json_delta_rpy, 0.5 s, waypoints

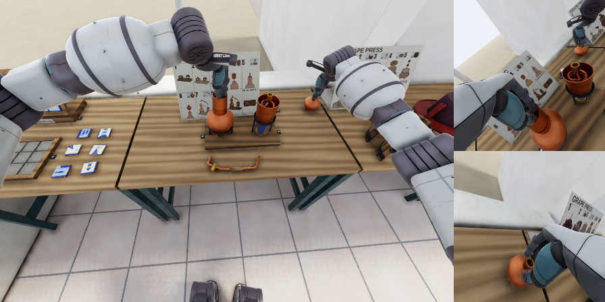R 977 -397 96, 0 1 -100, 86 -51 0, 33, tips 22 32 154, 34 85 155, 9 85 155. L 733 80 246, 0 -1 -100, -98 18 0, 2, tips 22 -45 153, 34 -67 155, 9 -68 155. Base. Head 5 55. Camera 200 6 623, 58 5 -82, 9 -100 0

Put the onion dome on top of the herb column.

{"right": {"position": {"x": 0.1, "y": 0.0, "z": -0.1}, "grip": 0.12, "thumb": {"thumb_x": 0.2, "thumb_y": 9.4, "thumb_z": 0.0}, "index": {"index_x": 0.0, "index_y": -10.6, "index_z": 0.0}, "middle": {"middle_x": 0.0, "middle_y": -9.6, "middle_z": 0.0}}, "left": {"position": {"x": 0.2, "y": -0.1, "z": -0.1}, "grip": 0.09, "thumb": {"thumb_x": 0.1, "thumb_y": 4.0, "thumb_z": -0.2}, "index": {"index_x": -0.1, "index_y": -4.4, "index_z": -0.3}, "middle": {"middle_x": -0.1, "middle_y": -4.4, "middle_z": -0.4}}, "base": {"forward": 0.2, "left": 0.1, "turn_left": 0.0}}
